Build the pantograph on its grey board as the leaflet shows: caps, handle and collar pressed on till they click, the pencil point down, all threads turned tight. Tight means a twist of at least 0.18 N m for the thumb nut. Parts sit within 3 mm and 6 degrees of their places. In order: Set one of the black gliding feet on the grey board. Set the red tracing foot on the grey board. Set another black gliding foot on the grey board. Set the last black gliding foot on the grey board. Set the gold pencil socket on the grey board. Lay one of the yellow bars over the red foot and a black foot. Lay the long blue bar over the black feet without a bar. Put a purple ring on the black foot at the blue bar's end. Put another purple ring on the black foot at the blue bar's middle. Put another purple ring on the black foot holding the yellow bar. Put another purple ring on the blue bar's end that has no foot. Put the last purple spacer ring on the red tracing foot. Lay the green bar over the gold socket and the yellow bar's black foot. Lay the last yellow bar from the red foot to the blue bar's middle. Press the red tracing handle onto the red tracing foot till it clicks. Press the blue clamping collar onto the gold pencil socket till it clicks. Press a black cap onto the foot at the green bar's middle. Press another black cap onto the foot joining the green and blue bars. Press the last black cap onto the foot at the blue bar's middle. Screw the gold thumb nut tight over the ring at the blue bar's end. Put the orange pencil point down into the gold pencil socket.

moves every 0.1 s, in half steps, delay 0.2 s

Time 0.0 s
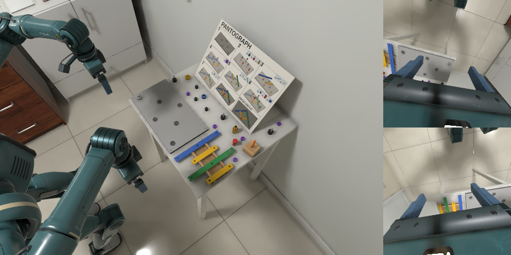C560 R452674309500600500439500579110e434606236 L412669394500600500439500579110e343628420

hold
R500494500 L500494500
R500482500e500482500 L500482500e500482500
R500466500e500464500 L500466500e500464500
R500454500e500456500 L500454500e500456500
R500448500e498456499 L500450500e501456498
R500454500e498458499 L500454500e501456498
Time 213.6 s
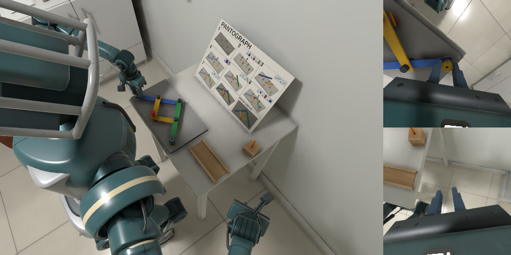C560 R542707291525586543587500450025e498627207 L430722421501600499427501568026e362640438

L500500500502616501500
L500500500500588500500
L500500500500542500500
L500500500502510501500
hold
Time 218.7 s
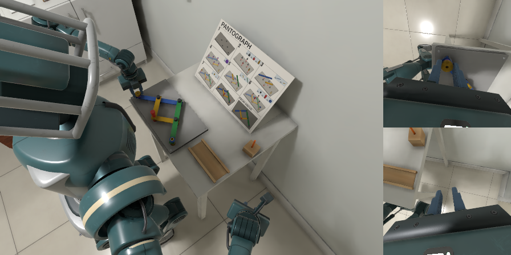C560 R542707291525587543587500450025e498627207 L430722421501600499596499527027e361642438

L499500497499616502500
L499500497499616502500
L498500499499614502500
L498500499501614503500
L498500499502614501500
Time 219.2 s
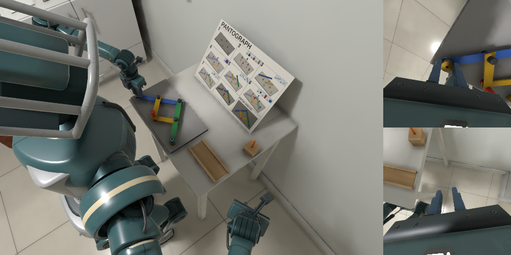C560 R542707291525587543587500450025e498627207 L431722421501600499568499426027e361642438

L498500499502614501500
L498500499502616501500
L498500499502614501500
L498500499502614501500
L498500499502614501500e505494504
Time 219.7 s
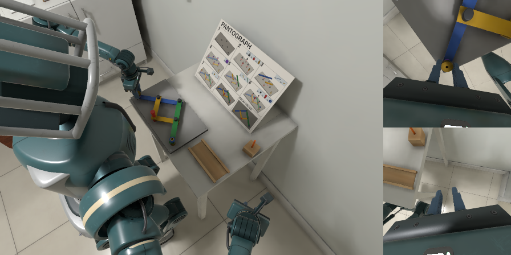C560 R542707291525587543587500450025e498627207 L431722421501600499466499406027e361642438

L498500499502616501500
L498500499502614501500
L498500499502616501500
L498500499500614500500
L498500499500612500500
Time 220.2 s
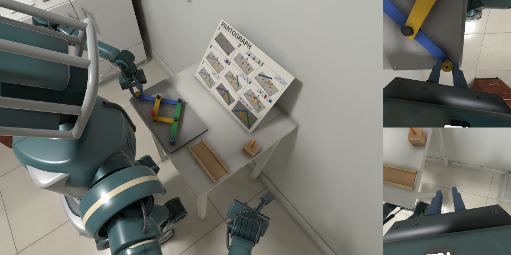C560 R542707291525587543587500450025e498627207 L431722421501600500401501488027e361641438

L500500500500614500500
L500500500500616500500
L500500500502614501500
L500500500502612501500
L500500500502606501500
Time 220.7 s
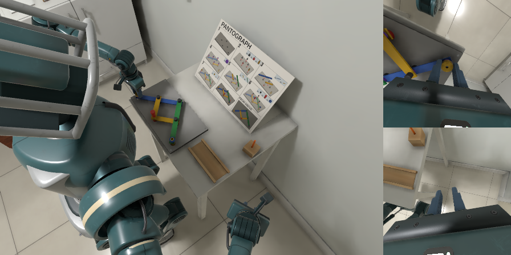C560 R542707291525586543587500450025e498627207 L430722421501600499443501582027e361641438

L500500500502568501500
hold
hold
hold
L500500500502500501510
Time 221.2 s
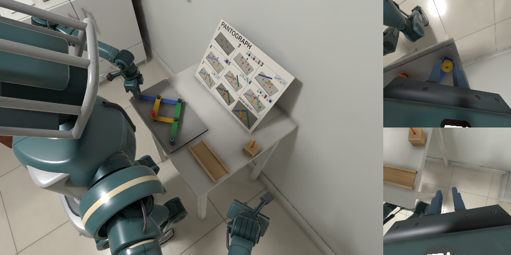C560 R542707291525586543587500450025e498627207 L430722421501600499502501600027e361641438

hold
L500500500
L500500500500500500500
L500500500500474500500
L500500500500428500500
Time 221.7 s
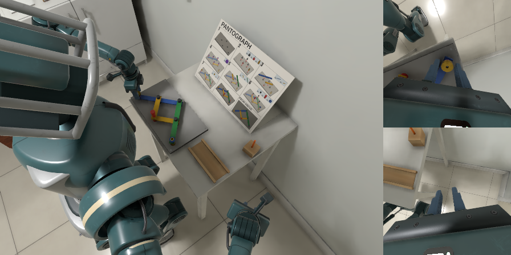C560 R542707291525586543587500450025e498627207 L430722421501600500502500600037e361641438

L500500500500396500500
L500500500500386500500
L500500500500386500500
L500500500501388498500
L500500500501384498500
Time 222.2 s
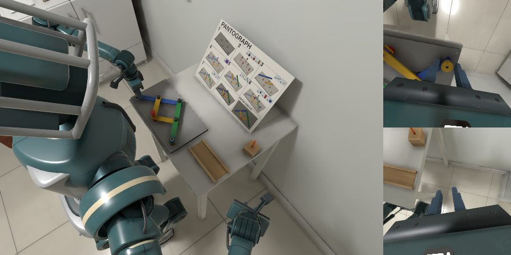C560 R542707291525586543587500450025e498627207 L430723421501600500430501571037e361642438

L498500499498386499500e503494503
L500500500498386499500
L501500503500386500500
L498500499500386500500
L500500500501386498500
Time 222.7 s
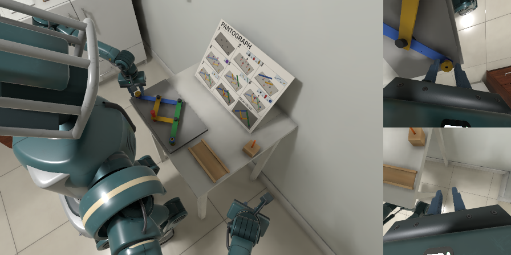C560 R542707291525586543587500450025e498627207 L430722421500600500405500470037e361641438

L500500500500384500500
L500500500500386500500
L500500500500386500500
L500500500501386498500
L500500500501386498500
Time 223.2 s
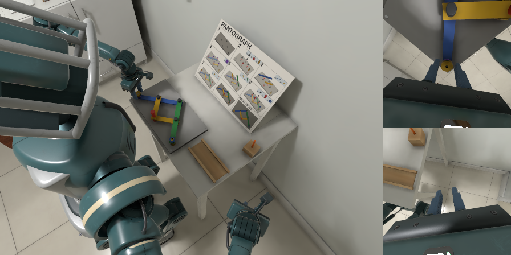C560 R542707291525586543587500450025e498627207 L430723421500600500483500402037e361642438

L500500500500386500500
L500500500498386499500
L500500500498388499500
L500500500500386500500
L500500500500386500500
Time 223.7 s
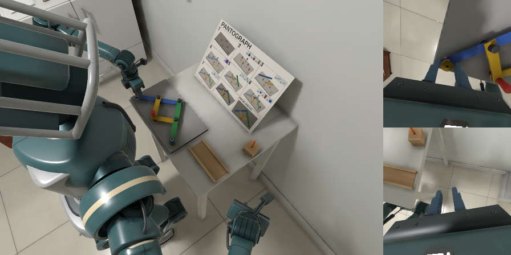C560 R542707291525586543587500450025e498627207 L430723421500600499580499439037e361642438

L500500500500386500500
L500500500500386500500
L500500500500388500500
L502500501500388500500
L500500500500412500500e505494504
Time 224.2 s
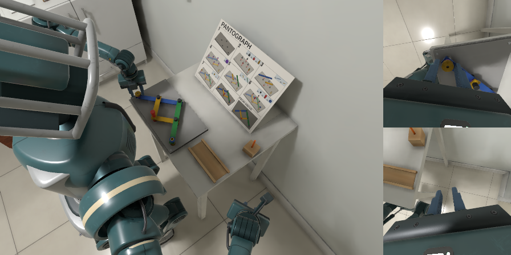C560 R542707291525586543587500450025e498627207 L430723421501600499590500543037e361642438

L500500500500458500500
hold
hold
L500500500500500500500
hold
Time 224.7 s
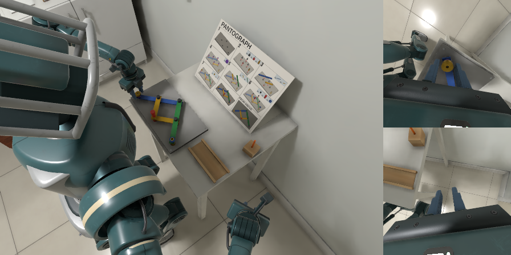C560 R542707291525586543587500450025e498627207 L430723421501600499558500581037e361641438

hold
L500500500500500500463
hold
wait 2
L499500497500526500500
L499500497500572500500
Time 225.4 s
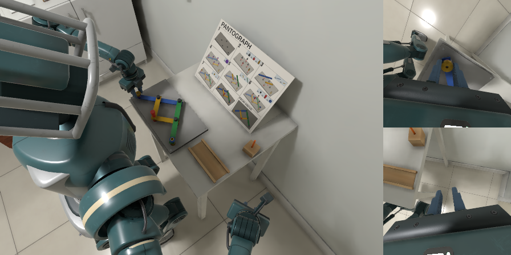C560 R542707291525587543587500450025e498627207 L430723421501600499558500582027e361642438

L499500497500606500500
L499500497500614500500
L499500497500614500500
L499500497500616500500
L499500497499616502500
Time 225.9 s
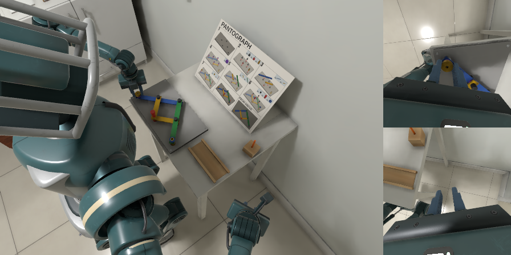C560 R542707291525587543587500450025e498627207 L431723421501600499600499505027e361642438

L499500497501616503500
L498500499502616501500
L498500499500616500500
L498500499501616503500
L498500499501616503500
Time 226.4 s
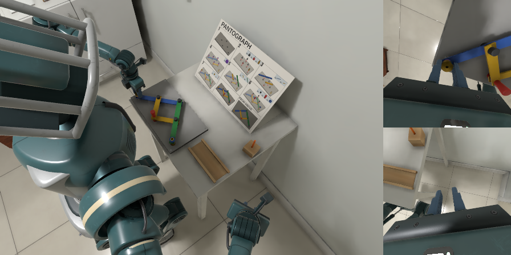C560 R543707291525587543587500450025e498627207 L431723421501600499550499414027e361642438

L498500499502616501500
L498500499500614500500
L498500499502614501500
L498500499502614501500
L498500499500614500500
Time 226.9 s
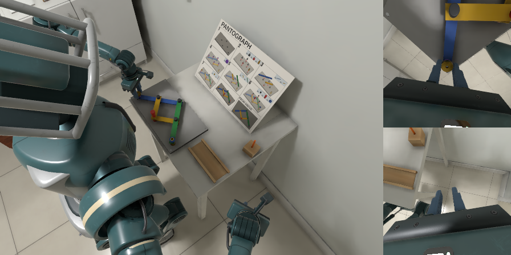C560 R543707291525587543587500450025e498627207 L431723421500600500446500416027e361642438

L498500499500614500500
L498500499500614500500e503492503
L498500499502614501500
L498500499502614501500
L498500499499614502500
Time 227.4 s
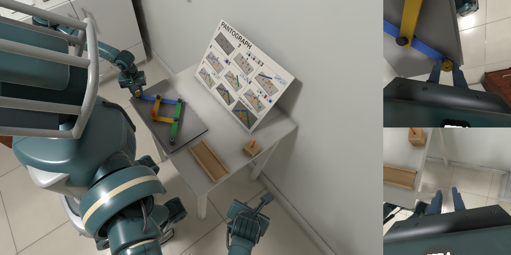C560 R543707291525586543587500450025e498627207 L431723421501600500400501509027e361641438

L498500499499614502500
L500500500501616503500
L500500500502616501500
L500500500502616501500
L500500500502588501500
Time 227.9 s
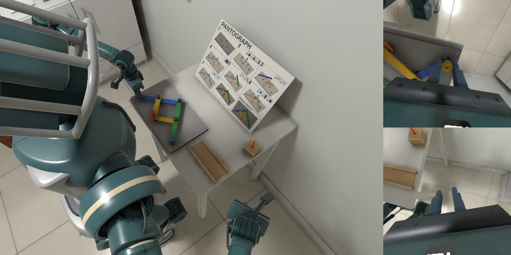C560 R542707291525587543587500450025e498627207 L430723421501600499463501593027e361641438

L500500500502542501500
hold
hold
L500500500500500500510
hold
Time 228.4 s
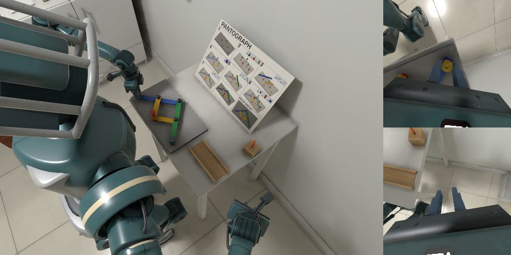C560 R542707291525586543587500450025e498627207 L430723421501600499502501600027e361641438

hold
L500500500
L500500500502492501500
L500500500500454500500
L500500500500414500500
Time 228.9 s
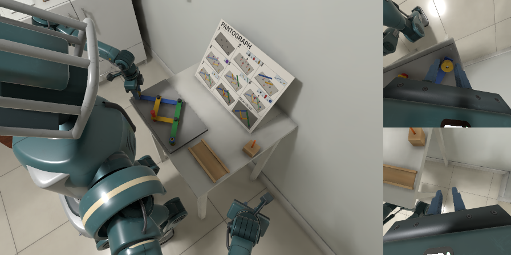C560 R542707291525586543587500450025e498627207 L430723421501600500499500600037e361641438

L500500500500396500500
L500500500501394498500
L500500500501394498500
L500500500498392499500
L500500500498392499500
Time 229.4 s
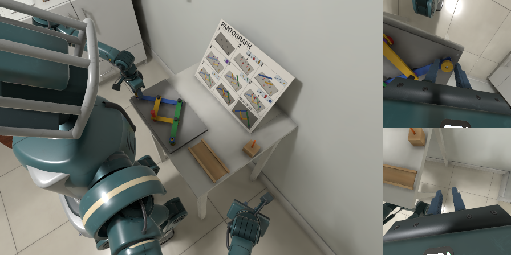C560 R542707291525586543587500450025e498627207 L430723421501600500419501559037e361642438

L500500500500394500500
L500500500500394500500
L500500500500394500500
L500500500500392500500
L500500500500392500500e501496503
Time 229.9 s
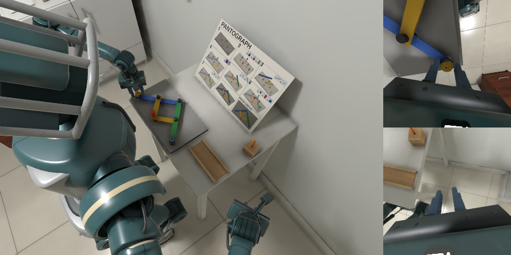C560 R542707291525586543587500450025e498627207 L430723421500600500408500462037e361642438

L500500500500392500500
L500500500501392498500
L498500499501394498500
L500500500500394500500
L500500500500392500500
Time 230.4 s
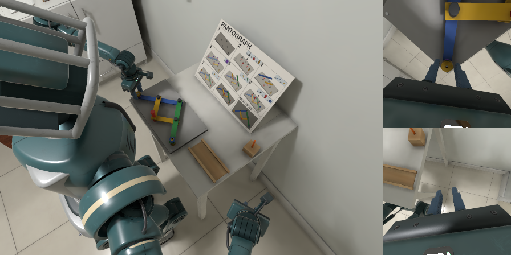C560 R542707291525586543587500450025e498627207 L430723421500600500485500401037e361642438

L500500500500392500500
L500500500500392500500
L500500500501394498500
L500500500501394498500
L500500500498394499500
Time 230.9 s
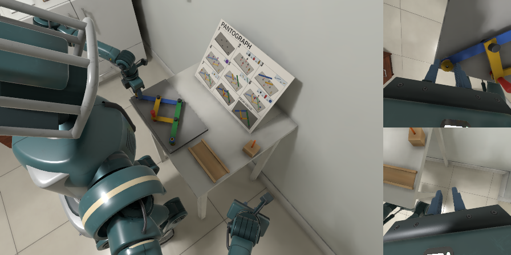C560 R542707291525587543587500450025e498627207 L430723421500600499577499436037e361642438

L500500500498394499500
L500500500500392500500
L500500500500392500500e503496503
L500500500500400500500
L502498501500438500500
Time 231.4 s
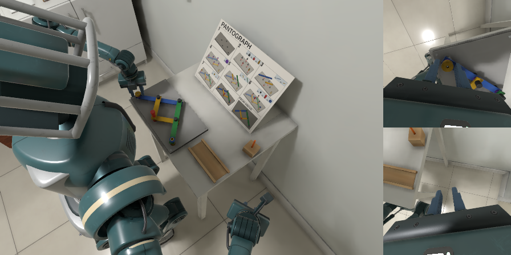C560 R542707291525587543587500450025e498627207 L430723421501600499595500533037e361642438

hold
hold
L500500500500500500500
hold
L500500500500500500463
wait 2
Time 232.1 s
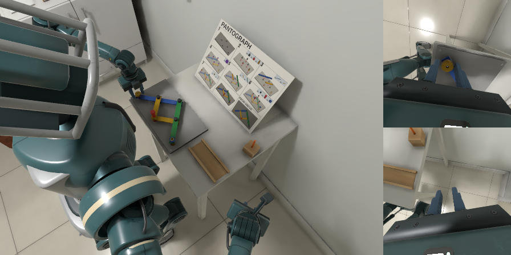C560 R542707291525586543587500450025e498627207 L430723421501600499582500557035e361642438

hold
L498500499500508500500
L498500499500544500500
L498500499500582500500
L498500499500598500500
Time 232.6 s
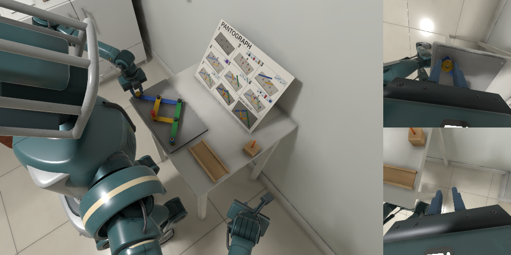C560 R543707291525587543587500450025e498627207 L431723421501600499589500545027e361642438

L498500499500600500500
L498500499500602500500
L498500499502602501500
L498500499502602501500
L498500499500598500500
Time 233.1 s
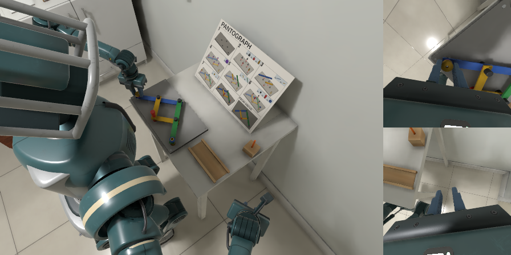C560 R542707291525587543587500450025e498627207 L431723421501600499589499454027e361642438

L498500499499574502500
L498500499499548502500
L498500499500536500500
L498500499502534501500
L498500499502534501500
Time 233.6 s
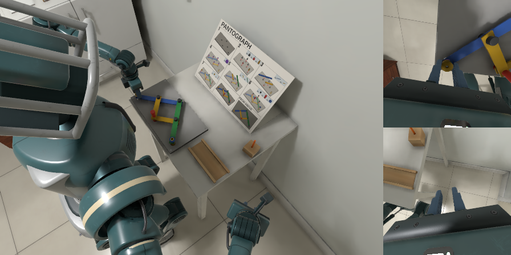C560 R542707291525587543587500450025e498627207 L430723421501600499544499410027e361642438

L498500499500536500500
L498500499499544502500
L498500499501554503500
L498500499502558501500
L498500499500560500500
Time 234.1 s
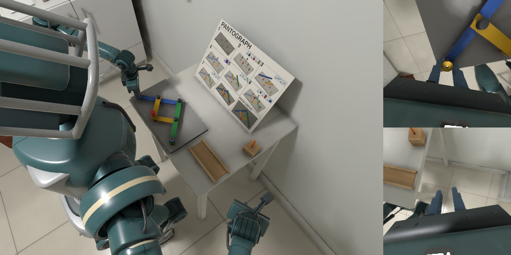C560 R542707291525587543587500450025e498627207 L430723421500600499505499400027e361642438

L498500499500560500500
L498500499502558501500
L498500499502558501500e505494504
L498500499500560500500
L498500499500560500500
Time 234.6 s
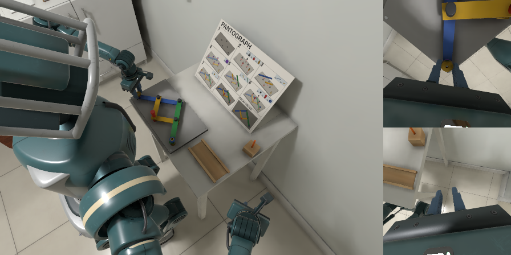C560 R542707291525587543587500450025e498627207 L430723421500600500450500413027e361642438

L498500499500558500500
L498500499502558501500
L498500499502556501500
L498500499500542500500
L498500499500528500500
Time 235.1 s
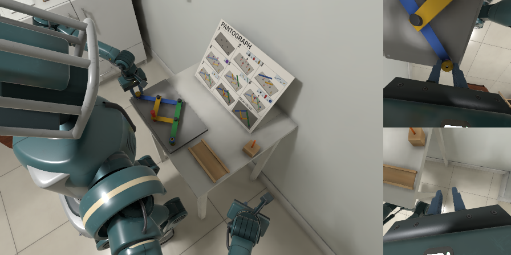C560 R543707291525587543587500450025e498627207 L430723421500600500412500453027e361642438

L500500500500486500500
hold
hold
hold
hold
